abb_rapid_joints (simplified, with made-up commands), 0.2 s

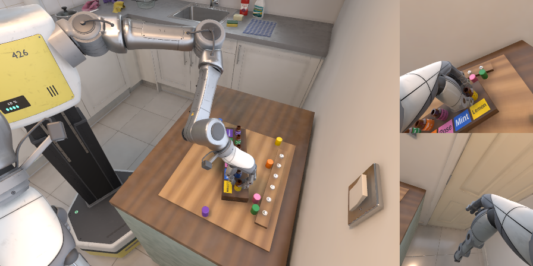R joints 81 37 -47 92 -126 97 -120, 661 -26 327, 0 0 -100, 100 0 0, 104, tips 9 -10 133, 25 112 135, 7 113 135, -11 113 131. L joints 59 72 -86 110 33 -69 115, 656 401 71, 6 -2 -100, -76 -65 -3, 16, tips 15 -31 134, 26 -66 136, 7 -60 134, -11 -46 60. Torso joints 812. Base. Camera 843 67 699, -52 44 -73, 64 77 0
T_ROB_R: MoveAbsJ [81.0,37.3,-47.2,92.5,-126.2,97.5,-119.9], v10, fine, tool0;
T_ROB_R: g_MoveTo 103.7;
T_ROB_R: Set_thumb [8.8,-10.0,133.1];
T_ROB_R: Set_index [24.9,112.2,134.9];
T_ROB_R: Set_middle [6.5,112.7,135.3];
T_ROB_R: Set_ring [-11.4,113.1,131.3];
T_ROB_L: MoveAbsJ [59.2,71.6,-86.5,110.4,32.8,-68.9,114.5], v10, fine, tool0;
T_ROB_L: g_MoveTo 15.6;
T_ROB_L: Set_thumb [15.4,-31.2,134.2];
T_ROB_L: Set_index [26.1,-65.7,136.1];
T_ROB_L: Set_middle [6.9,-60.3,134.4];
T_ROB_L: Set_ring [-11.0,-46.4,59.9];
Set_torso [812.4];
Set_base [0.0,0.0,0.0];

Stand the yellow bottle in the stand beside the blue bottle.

T_ROB_L: MoveAbsJ [59.2,71.6,-86.5,110.5,32.8,-69.1,114.6], v10, fine, tool0;
T_ROB_L: g_MoveTo 16.7;
T_ROB_L: Set_thumb [15.4,-31.3,133.8];
T_ROB_L: Set_index [26.2,-66.0,136.0];
T_ROB_L: Set_middle [6.9,-60.4,134.4];
T_ROB_L: Set_ring [-11.0,-46.1,60.3];
Set_base [-0.1,-0.2,0.0];
